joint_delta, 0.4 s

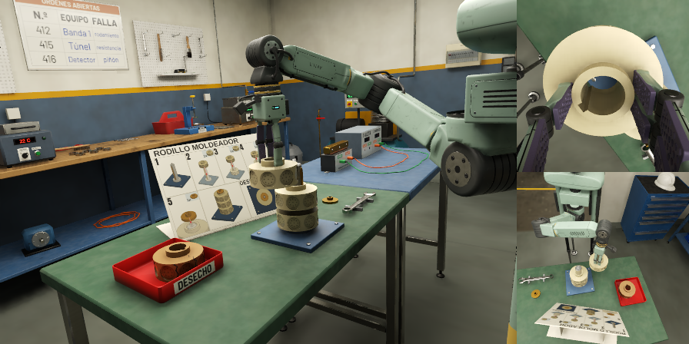R joints 29 111 -67 101 -63 107 8, 620 200 1054, -1 0 -100, 95 -31 -1, 57. Torso joints 619. Base. Camera -29 759 1213, 77 -60 -22, -63 -77 -8

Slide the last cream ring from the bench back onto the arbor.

R588505540446498559382488 B500500500
